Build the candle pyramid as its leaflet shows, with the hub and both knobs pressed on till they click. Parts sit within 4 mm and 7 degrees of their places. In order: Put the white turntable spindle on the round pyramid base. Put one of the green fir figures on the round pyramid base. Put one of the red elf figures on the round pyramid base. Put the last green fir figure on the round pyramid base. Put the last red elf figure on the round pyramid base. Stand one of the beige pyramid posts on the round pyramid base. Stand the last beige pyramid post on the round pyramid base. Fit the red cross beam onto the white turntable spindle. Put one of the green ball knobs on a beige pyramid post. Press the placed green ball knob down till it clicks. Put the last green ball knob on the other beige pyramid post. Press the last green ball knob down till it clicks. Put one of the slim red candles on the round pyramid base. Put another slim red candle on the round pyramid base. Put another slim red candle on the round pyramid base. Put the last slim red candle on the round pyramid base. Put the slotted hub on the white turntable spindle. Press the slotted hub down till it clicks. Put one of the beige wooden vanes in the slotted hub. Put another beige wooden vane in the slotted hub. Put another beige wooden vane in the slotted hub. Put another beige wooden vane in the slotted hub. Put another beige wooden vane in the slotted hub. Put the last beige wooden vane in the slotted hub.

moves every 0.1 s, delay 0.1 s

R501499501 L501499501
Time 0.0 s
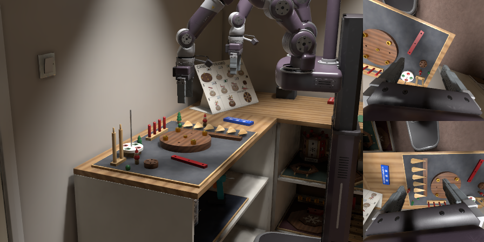C516 R563594791500600500473500404094e605481797 L506603698501600500472500404094e556498704

B501504498
B504514493
R501500499 B509527487
L499501496 B513539481
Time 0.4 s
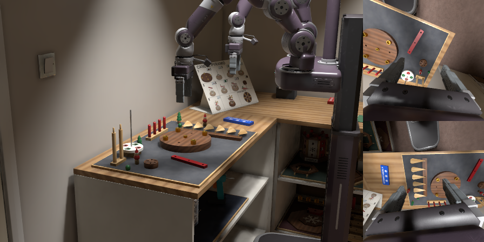C516 R562594790500600500472499404094e604481796 L503603698500600500471500404094e554498703

B516549477
B518556474
R500499499 B519558472
B519556472
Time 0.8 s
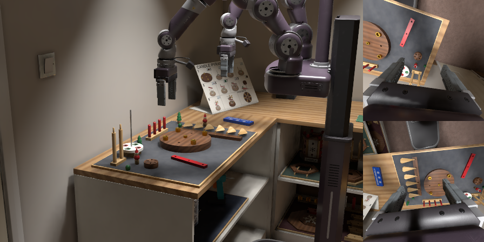C516 R551594775500600500465500406094e594481781 L486604688501600500464500407094e539499691

B518552475
B515545479
B511534484
B507522489
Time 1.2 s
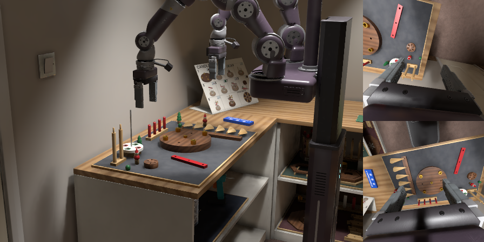C516 R539594763500600500459500409094e583481765 L468604681501600500458501409094e521498680

hold
hold
R504500504500500500497 L503498504500500500496 B500500500
R501503507500500500500 L499500508500500501500
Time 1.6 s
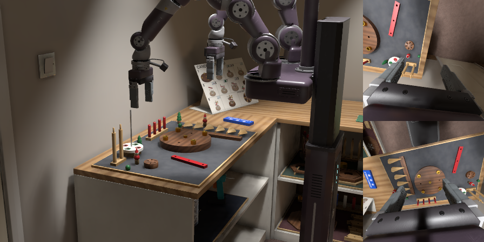C516 R538594762500600500457500410093e580481761 L466603680501600500457500410094e517498678

R497508511500500500492 L493503513501500501486
R497516523 L489505527501500502500
R500523537500500500491 L488506543502500504486
R502528547 L487507554502500505500
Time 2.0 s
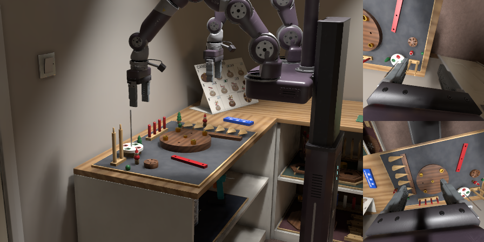C516 R537599769501600500457500410074e577483764 L462605689499600501456500410064e515500681

R503530550500500501491 L486507557502500505485
R502530549 L485508557503500505500
R500529546501500501494 L484509556503500506486
R500525540 L484509555503500506500
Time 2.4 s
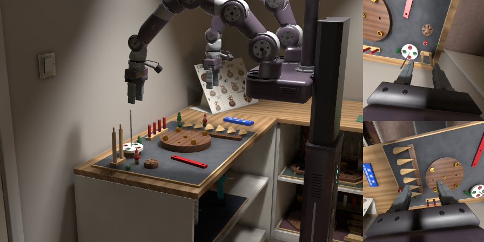C516 R537612790500600498457499410059e569492777 L456609713492600504457500410035e512506693

R501520534501500501497 L484509553503500505494
R501514524 L488513543502501504500
R501509515 L492518530502501503500
R501503507 L496517515502500502500
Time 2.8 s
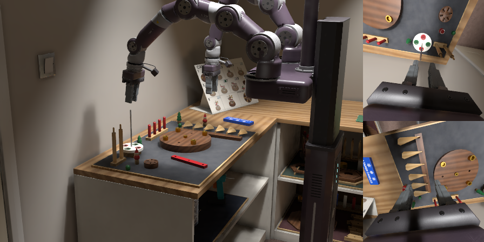C516 R537620803499600499457498410056e565500788 L450615734486599506456499410028e510516704

R501500502501500500500 L499514504
L501507499
hold
L501499499
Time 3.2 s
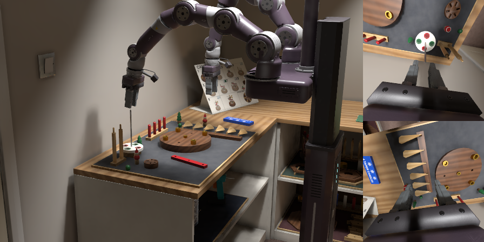C516 R537621805499600499457499410056e565501790 L449620736485599507456500410028e508522707

hold
hold
hold
R501498499
R501498498 L502498499
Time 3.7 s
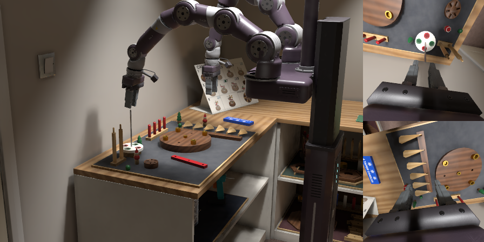C516 R537621805499600499457499410056e565501790 L449620736485599507456500410028e508522707

hold
hold
hold
R501499500 L500505498
L499512497
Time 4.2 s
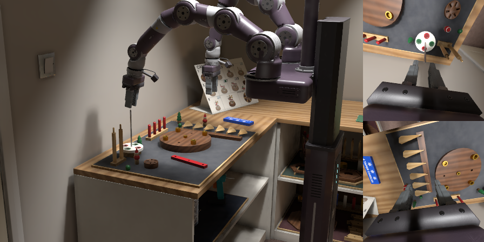C516 R537621804499600499457499410056e565501789 L449620736485599507456500410028e508522707

L500517497
L500519499
L501516499
L501510500
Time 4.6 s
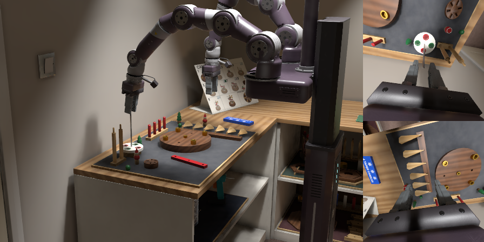C516 R537621804499600499457499410056e565501789 L449627735485599507456500410028e507527707

L501504500
hold
L501499499
L501499499500500500472
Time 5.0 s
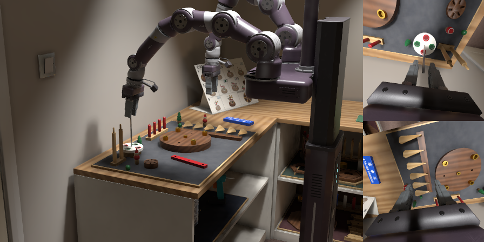C516 R537621804499600499457499410056e565501789 L449630735485599507456500410028e506529707

hold
hold
hold
hold
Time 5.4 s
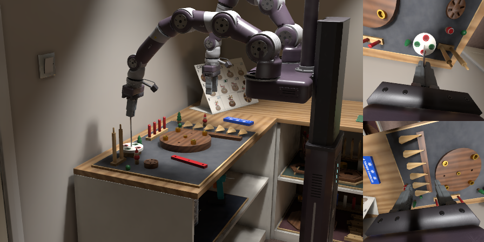C516 R537621804499600499457499410056e565501789 L449630735485599507456500410005e506529707

hold
L501491500
L502481500
L506468503
L514462508
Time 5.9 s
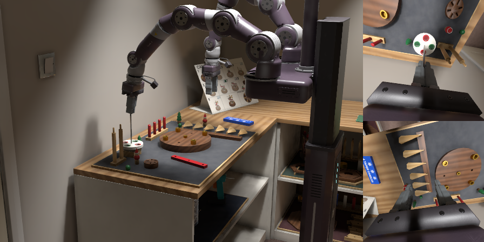C516 R537621804500600499457499410056e565501789 L449625735485599507456500410005e507526707

L530470518
L545485526
L551493530500499500500
L552494532
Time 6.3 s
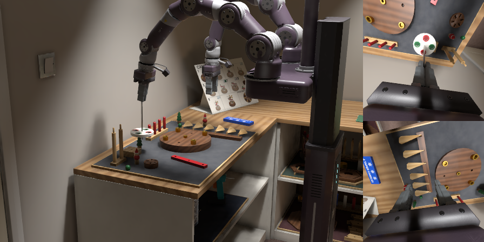C516 R537621804500600499457499410056e565501789 L463615744484598507457500410005e515514710

L552494531
L552494531500499499500
L552494530
L551494530
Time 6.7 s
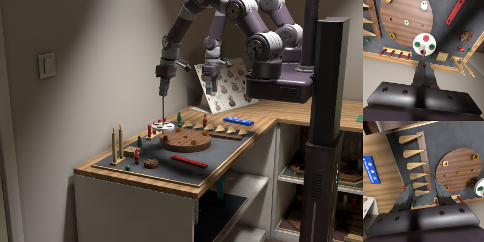C516 R537621804500600499457499410056e565501789 L485613758484598507458499409005e528507718

L549496529
L544498527
L531507518
L517516509
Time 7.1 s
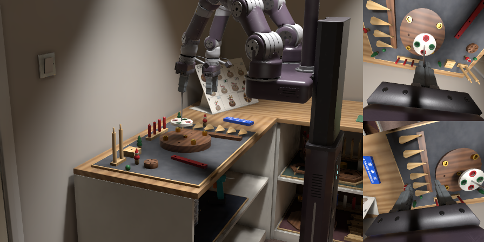C516 R537621805499600499457499410056e565501789 L504612770484598507458499409005e539504725

L507516503500499500500
L502510500
L500503499
L501501498
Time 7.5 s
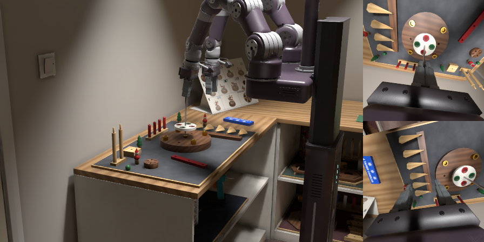C516 R537621805499600499457499410056e565501789 L507618771484599506459499409005e540508729

hold
hold
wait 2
L501500498
L501502498
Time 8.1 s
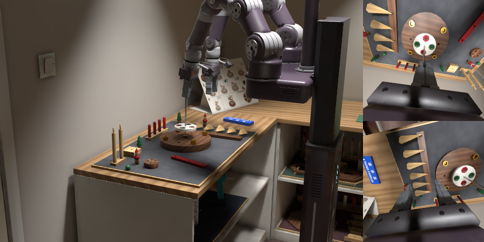C516 R537621805499600499457499410056e565501789 L507618771484599506459499409005e540508729

L501503498
L501503498
L501504498
L501504499
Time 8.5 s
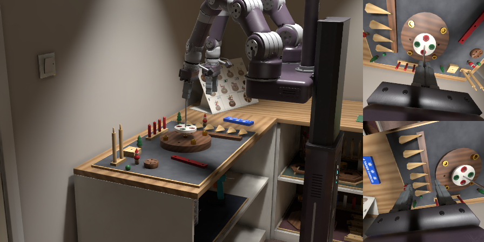C516 R537621805499600499457499410056e565501789 L507620771484598506459499409005e540509729

L501504499
L501504499
L501504499
L500504499
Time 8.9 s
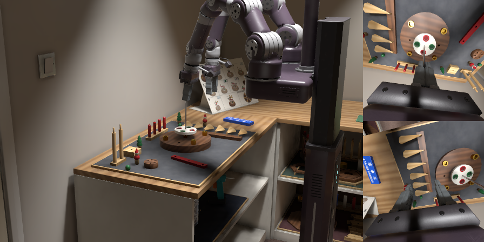C516 R537621805499600499457499410056e565501789 L507622771484598506459499409005e540511730

L500504499501501499500
L501504499
L501504499500500500500
L501503499
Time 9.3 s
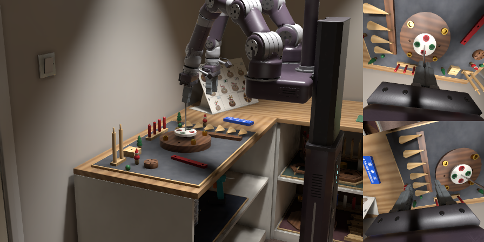C516 R537621805499600499457499410056e565501789 L507624771484599507458500409005e539512731

L501501499
hold
hold
R495502505501498502500 L501500498500500500511
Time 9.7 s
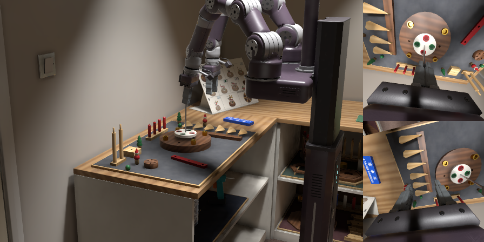C516 R537621805499600499457499410056e565501789 L507625771484599506458499409005e539513731

R488506514502496504497 L501498498
R478512526503493507500 L501491499
R469518536504491510500 L501482498501500500503
R464522542505489512500 L504471492500497499500
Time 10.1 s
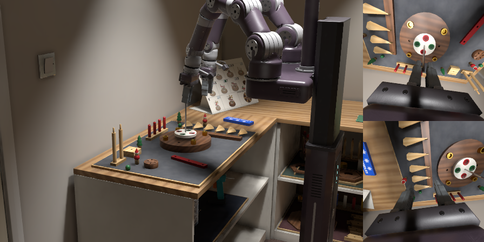C516 R530625813492600502465499407053e563505793 L507623770484599506458499409019e539512731

R461522545505488514496 L510464483499493498510
R460522546505488515500 L520472467499486497500
R460522545504488515500 L528485452499481495509
R460521544503488515500 L531492446499478494500
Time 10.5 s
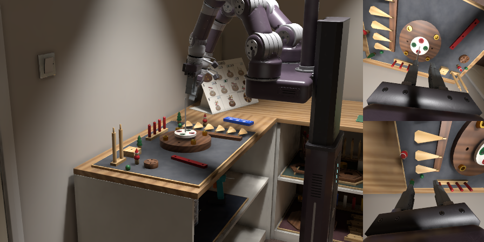C516 R513635833473596504481499402049e561521804 L513611761486599504472500404038e543500723

R461521543503489514497 L532494445499477493510
R468523536502491512500 L532494446499477493500
R477524526502493510500 L531494448499478494506
R487521513 L528495454499481495500
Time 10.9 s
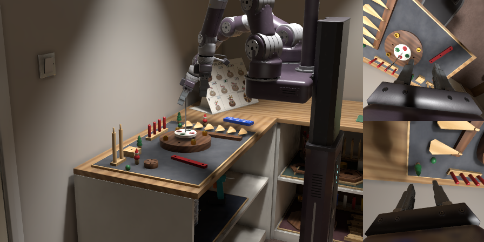C516 R498646849456590500497499400046e561544813 L526608738494600501505501400054e548491712

R495516504 L523496462500484495500
R499508500 L516496472500488496500
R500502499 L511498481499493498500
L506499490499496499500
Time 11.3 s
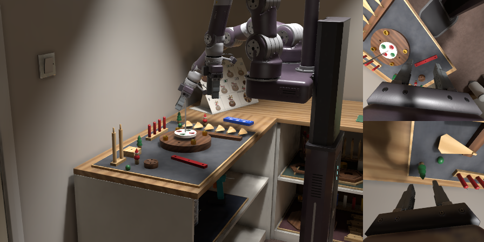C516 R496652852453588501499500400046e561556814 L534606724500600501526501403054e552485702

R500499499500500501500 L502499496500499499503
hold
L501500499500500500500
hold
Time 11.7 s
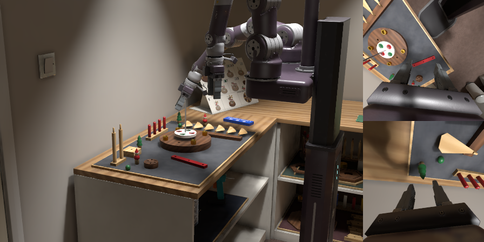C516 R496652852453588501499500400046e562556814 L535606723501600500527500404057e552485701

hold
hold
R501505498
R500512497
R500519497501499500500
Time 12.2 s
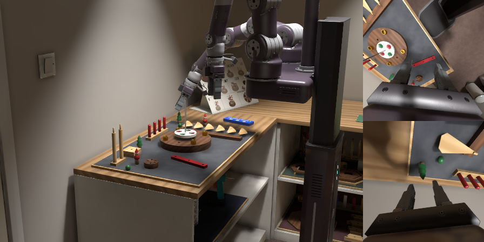C516 R496653852453588501499500400046e562557814 L535607723500600500527500404057e552485701

R500522498
R500523498
R500521499
R501516499
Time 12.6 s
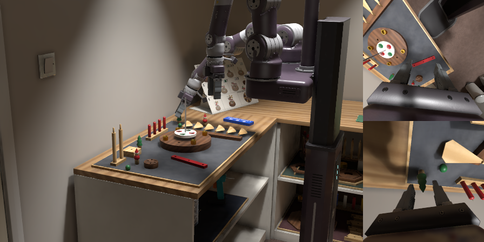C516 R496663851453588500500500400046e562568813 L535607723500600500527500404057e552485701

R501510499
hold
hold
hold
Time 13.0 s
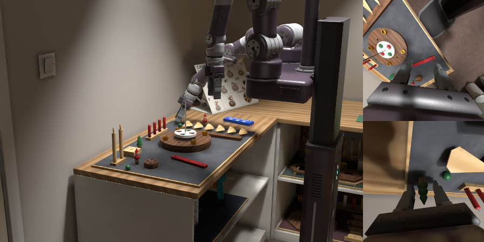C516 R496668851453588501499500400046e563574812 L535607723500600500527500404057e552485701

R501499499500500500460
R501499499500500500460
R501499499500500500468
hold
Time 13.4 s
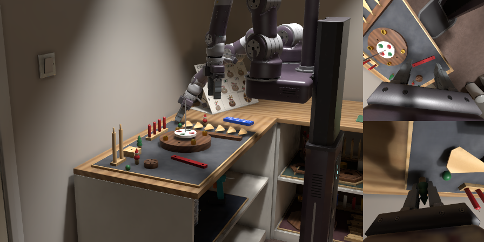C516 R496668851453588501499500400025e563575812 L535607723500600500527500404057e552485701

hold
hold
R501490499
R501482496500499500500
R503476481500491500500
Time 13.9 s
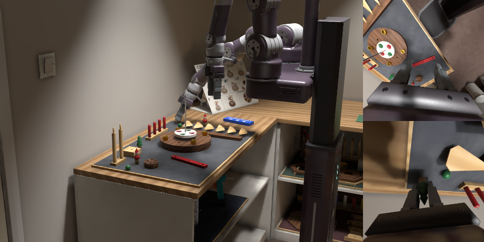C516 R496666851453588501500501400024e563573813 L535607723500600500527500404057e552485701

R506475463500482500500
R508477449500474500500
R509483440500469499500
R510486436499467499500
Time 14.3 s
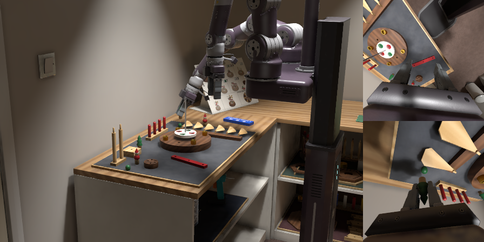C516 R498657835454588488528502404024e561557810 L535607723500600500527500404057e552485701

R511486436499467500500e492477484 L500499499e499500499
R511486436499467500500
R512487437499467500500
R512487437499466500500
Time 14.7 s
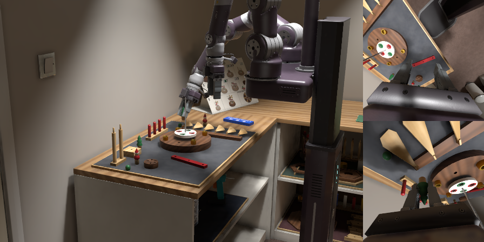C516 R502651808465588469569502428024e559547803 L535606723501600500527500404057e552485701

R512487438499467500500
R512488441500469500500
R512491447500471500500
R509502462499479499500
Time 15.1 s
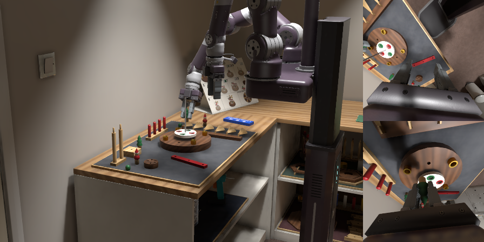C516 R507646783483588457594502467024e555540792 L535606723501600500527500404057e552485701

R505513479499488499500
R502514491
R501509498500499501500
R501504500
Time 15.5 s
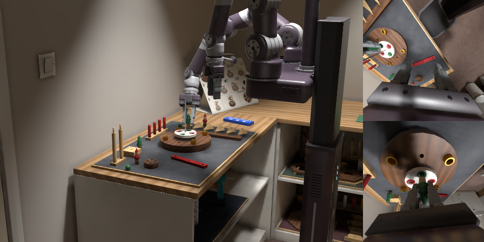C516 R509651775491588454598501482024e552543787 L535606723501600500527500404057e552485701

R501502499
hold
hold
hold
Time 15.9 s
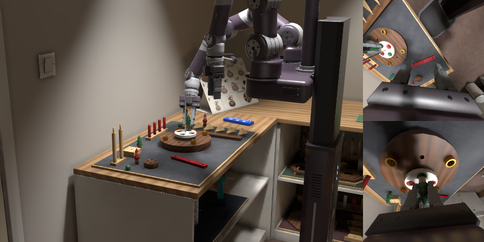C516 R509652775490588454598501482024e552544787 L535606723500600500527500404057e552485701

R501500499
R501501498
R500502498
R500502499
R501503499
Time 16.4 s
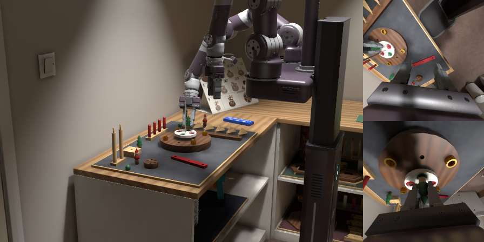C516 R509653774490588454598501482024e551545787 L535606723500600500527500404057e552485701

R501503499
R501503499
R500503500
R501499499
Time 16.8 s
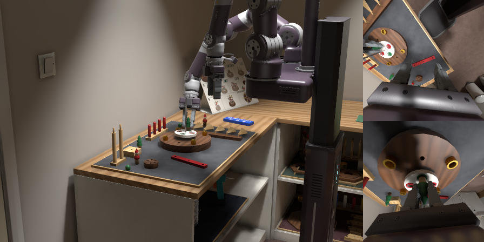C516 R509654774490588454598501482024e551546787 L535606723500600500527500404057e552485701

R501499499
hold
hold
hold
hold
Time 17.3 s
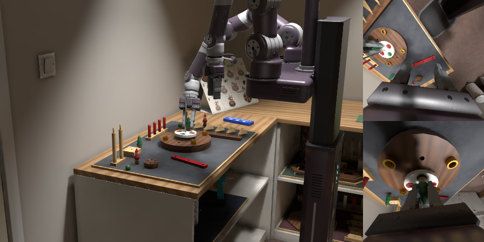C516 R509654774490588454598501482024e551546787 L535606723501600500527500404057e552485701

hold
R500498500
R501497500
R501497500
R501498501
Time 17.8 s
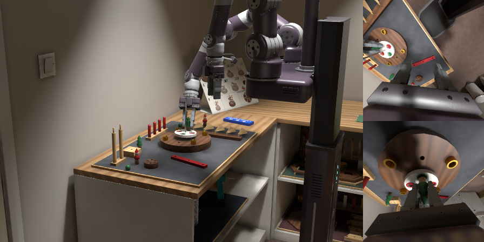C516 R509653774490588454598501482024e551546787 L535606723501600500527500404057e552485701

R501499501
R501501500
R501502500
R500502500
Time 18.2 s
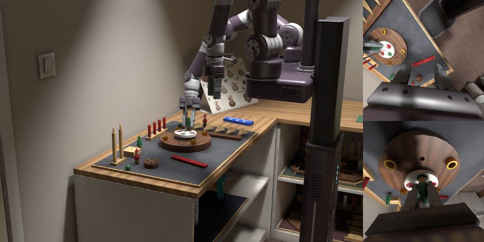C516 R509654775490588454598501482024e551546787 L535606723500600500527500404057e552485701

R500502499
R501502499
R501502499
R501502500
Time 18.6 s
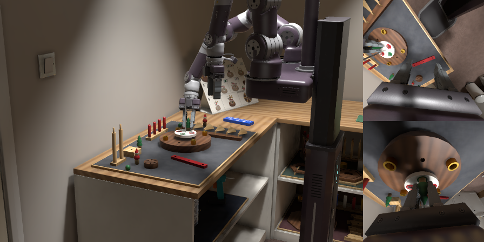C516 R509655775490588454598501482024e551547787 L535606723500600500527500404057e552485701

R501502500
hold
hold
R500499499500500500511
